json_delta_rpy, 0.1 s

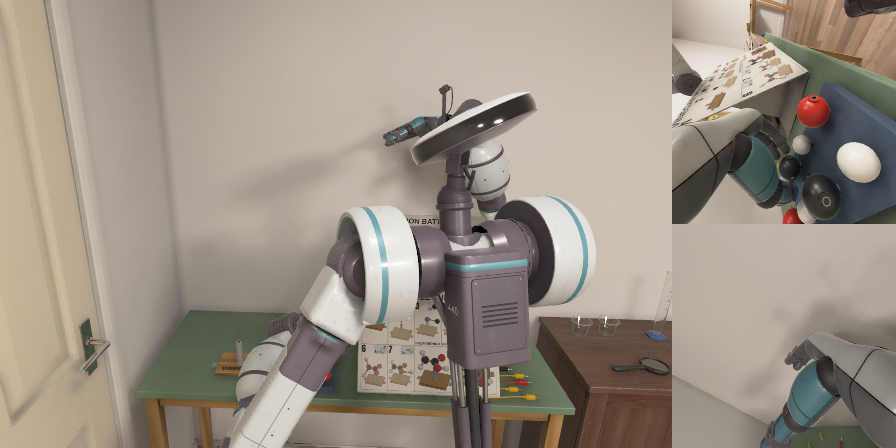R 619 -55 710, 24 89 -38, 94 -31 -13, 119, tips 21 -14 152, 30 130 154, 6 130 155. L 505 170 59, 74 -15 -65, 22 98 2, 49, tips 22 -24 154, 34 -92 155, 9 -93 154. Base. Camera -762 471 926, 92 -24 -32, -25 -97 1

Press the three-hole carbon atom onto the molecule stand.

{"left": {"position": {"x": 1.2, "y": -0.3, "z": -1.6}}}
